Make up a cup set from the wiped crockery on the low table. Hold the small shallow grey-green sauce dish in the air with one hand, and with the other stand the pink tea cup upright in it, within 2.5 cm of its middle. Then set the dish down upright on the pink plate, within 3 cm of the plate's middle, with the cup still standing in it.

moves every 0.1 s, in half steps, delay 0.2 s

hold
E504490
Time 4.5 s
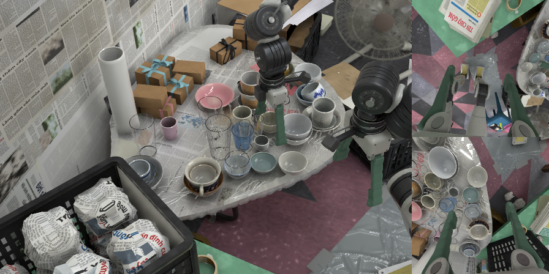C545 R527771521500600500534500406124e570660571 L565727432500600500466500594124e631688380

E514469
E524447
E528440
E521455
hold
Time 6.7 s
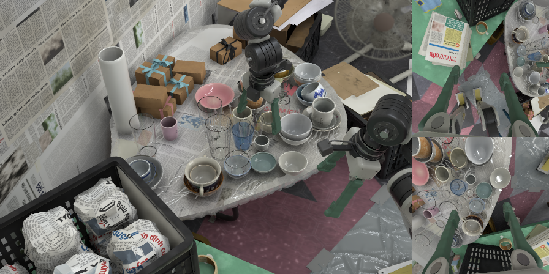C545 R519770529496599512577511437112e563657570 L549736433464592514502486599102e643691372

R479496518509464501500 L464522500506524528500
R478496516509464501500 L465522502506522528496
R479498518509464501500 L465520502506522528500
R479496518509466501495 L467520501506524528495
R479496518509466501500 L465520502506524528500
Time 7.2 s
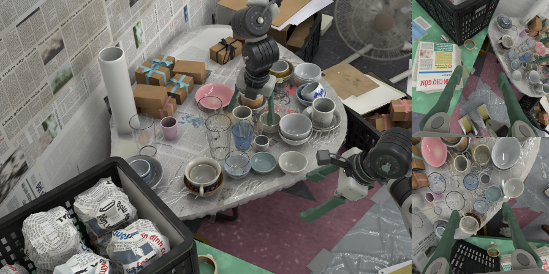C545 R513769533490598518593515467107e560654570 L539742433447580528527485595088e650691369

R480498516509464501500 L464520500506524528495
R478498516509464501500 L464520500506524528500
R479496518509464501495 L467520501506524528496
R479496518509464501500 L467520501506524528500
R480496516509464501500 L469518503505522526497
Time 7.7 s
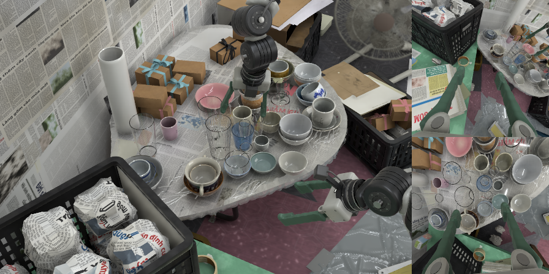C545 R508768538483596522599517500102e558651572 L530747434437563544551491586079e647691361

R478496516509464501500 L475514501505518519500
R479496518509464501495 L481510500504512516500
R478496516508466499500 L489504500503506508500
R480496516506466500500 L499502503501502502500
R479496518507464502500
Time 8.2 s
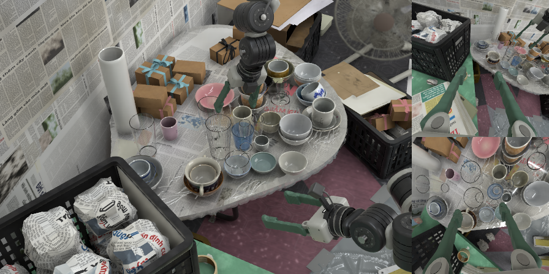C545 R502767543475594523593516534092e557647575 L523752434434548558566500575072e638689357

R481496518509464501495
R478496516509464501500
R478496516509464501500
R478496516509464501500
R478496516509464501495e495480508
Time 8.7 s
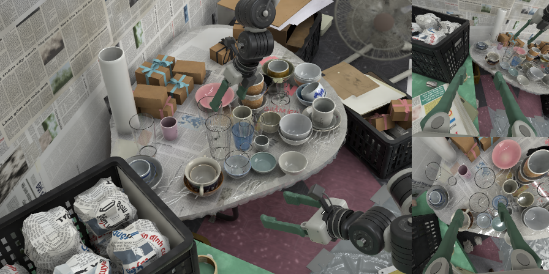C545 R496766547468592521576512563087e556642577 L522752434434547559567500575072e638689357

R480496516509464501500e495480508
R480496516507464502500
R480498516507464502500
R479496518509464501495
R480496516509464501500
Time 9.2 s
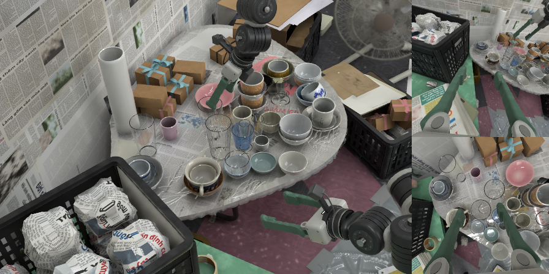C545 R491765551461591516551506586082e555638580 L522752434434547559567500575072e638689357

R478496516509464501500
R480498516509464501500
R480496516508466499496
R480496516508466499500
R481496513507466502500
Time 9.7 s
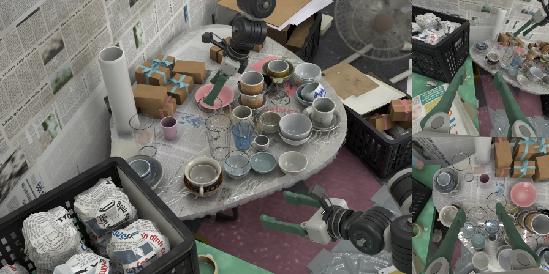C545 R485764556456589510520499598077e555635581 L522752434434547559567500575072e638689357

R485498512507472502500
R491498510504480501500
R493498505
hold
R500500500500500500500
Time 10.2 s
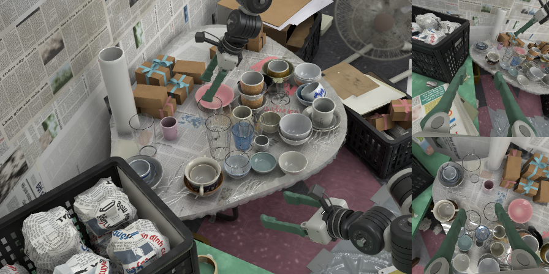C545 R481764559454589503493493599073e555633582 L522752434434547559567500575072e638689357

hold
L500498500
hold
hold
Re497500503 Le498506490
hold
